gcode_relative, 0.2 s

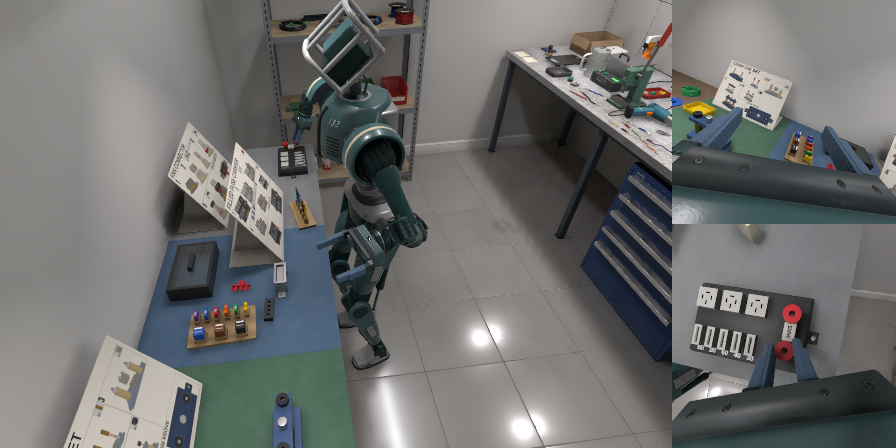R 131 -561 83, 43 9 -90, 19 -98 0, 24. L 272 482 311, 99 11 -7, 11 -99 5, 110. Base. Camera 451 1157 1029, -21 -73 -65, -95 31 -4

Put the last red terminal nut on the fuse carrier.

T1 G91 G1 X0.2 Y0.1 Z-4.0 A0.0 B0.0 C0.0 S18.9
